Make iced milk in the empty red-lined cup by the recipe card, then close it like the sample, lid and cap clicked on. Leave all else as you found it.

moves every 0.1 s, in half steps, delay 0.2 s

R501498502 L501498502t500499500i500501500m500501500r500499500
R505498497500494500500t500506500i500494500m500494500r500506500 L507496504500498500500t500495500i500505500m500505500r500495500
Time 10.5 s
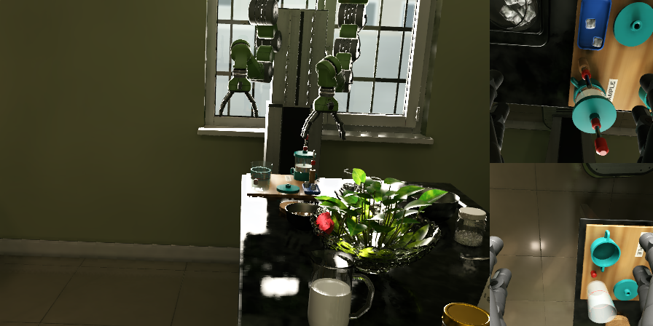C514 R499584794500600500600500506126t518426647i518574647m482574647r482426647e523545863 L581594748500600500400500494126t518574647i518426647m482426647r482574647e605548819

R512496491500484500500t500512500i500489500m500489500r500511500 L517490506500496500500
R526490477500468500500i500489500m500489500r500511500 L537484511500492500500t500495500i500505500m500505500r500495500
R539488466500450500500t500509499i500491499m500491499r500509499 L556474515500486500500t500496500i500504500m500504500r500496500
R547484456498438500500t500504502i500490502m500490502r500510502 L570468518500482500500i500504500m500504500r500496500
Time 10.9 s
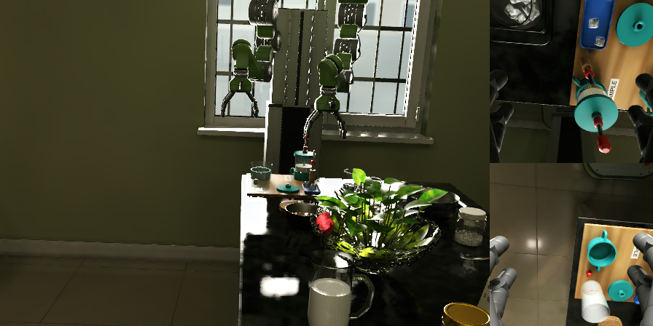C514 R500583792500600501599500515115t518435647i518565647m482565647r482435647e522545862 L583593748500600500400500492123t518569647i518431647m482431647r482569647e605548820

R553482451498432500500t500496500i500499500m500499500r500501500e496474464 L579464522500478500500t500498500
R553482449498428500500t500499500i500500499m500500499r500500499e499470459 L583462523500478500500t500498501i500506501m500506501r500494501
R553484449498428500500t500501499i500502499m500502499r500498499 L583460521500478500500t500489503i500518503m500518503r500482503
R553484447498428500500t500506500i500493500m500493500r500507500 L583462521502478499500t500499500i500502500m500502500r500498500
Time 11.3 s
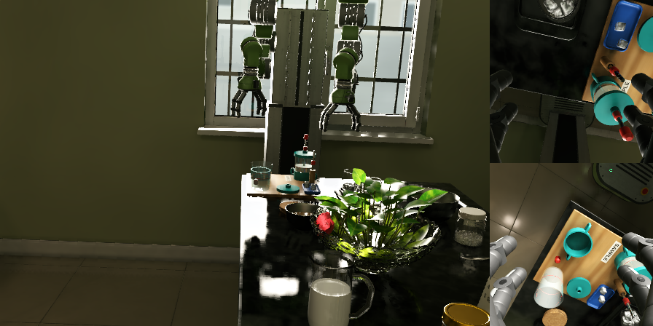C514 R511580781500600501581499559104t518438648i518558648m482558648r482442648e521541855 L598585752500600499403499478114t518566647i518435647m482435647r482565647e611550823

R553482447498428500500t500518501i500475501m500475501r500525501 L583462523502478499500i500495499m500495499r500505499
R551482450498432500500t500501500i500501500m500501500r500499500 L577462522500480498500
R548484454498436500500 L570464518500482498500
R537486463498448500500 L556472515500486500500
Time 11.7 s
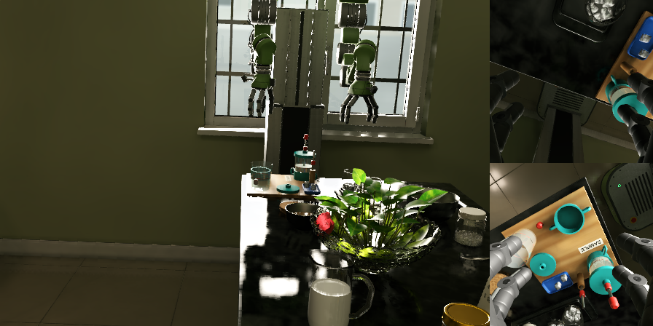C514 R522577769500600501538499592081t518449648i518546648m482546648r482454648e522536845 L616578757499600500408500462108t518563647i518439648m482439648r482561648e618544828

R524490477498464500500 L537482511500490500500
R513494489498480500500 L519490506500494498500
R505498497
hold
